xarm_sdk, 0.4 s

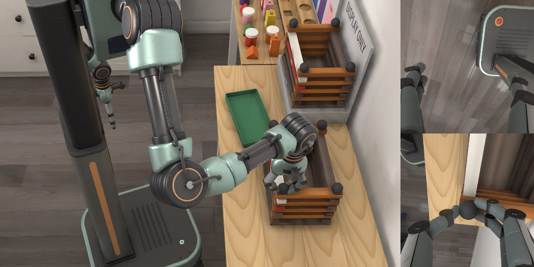R 346 -415 978, 0 0 -100, 99 -16 0, 19, tips 0 -18 144, 12 19 146, -12 17 145. L 0 300 677, 0 0 -100, 0 -100 0, 126, tips 0 75 145, 12 -74 147, -12 -74 147. Base. Camera -116 -985 2044, 23 59 -77, 93 -36 1
right.set_servo_cartesian([345.5, -415.3, 978.3, -179.9, 0.0, 80.5])
right.set_gripper_position(127)
right.move_thumb(0.0, -18.1, 143.9)
right.move_index(11.5, 18.6, 145.7)
right.move_middle(-11.5, 17.1, 145.5)
left.set_servo_cartesian([-0.2, 299.8, 677.5, -179.9, 0.1, 0.0])
left.set_gripper_position(850)
left.move_thumb(0.0, 75.1, 145.4)
left.move_index(11.5, -74.1, 146.5)
left.move_middle(-11.5, -74.1, 146.5)
base.move(0.0, 0.0, 0.0)

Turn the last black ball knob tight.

right.set_servo_cartesian([347.2, -413.9, 979.4, -180.2, 0.2, 26.0])
right.set_gripper_position(27)
right.move_thumb(0.0, 7.8, 130.9)
right.move_index(11.5, -3.3, 136.7)
right.move_middle(-11.5, -2.7, 137.4)
left.set_servo_cartesian([-0.3, 299.9, 677.4, -179.9, 0.0, 0.0])
base.move(-0.1, 0.1, 0.0)
